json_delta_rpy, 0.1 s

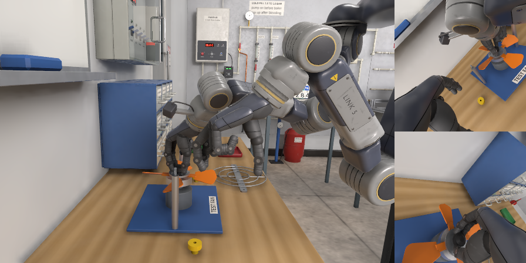R 575 7 115, 0 0 -100, 64 -76 0, 19, tips 11 29 124, 24 62 125, 6 66 125, -10 42 56, -22 42 51. L 464 219 197, 0 0 -100, -97 26 0, 84, tips 15 3 124, 24 -97 126, 7 -96 125, -10 -40 66, -21 -39 59. Base. Camera 521 693 359, 1 -98 -21, -100 -1 2

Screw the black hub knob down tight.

{"right": {"position": {"x": 0.4, "y": -0.2, "z": -0.1}, "rotation": {"roll": 0.0, "pitch": -0.1, "yaw": -8.7}, "grip": 0.05, "thumb": {"thumb_x": 1.8, "thumb_y": -0.3, "thumb_z": -0.2}, "ring": {"ring_x": -0.2, "ring_y": 1.6, "ring_z": -0.4}}}
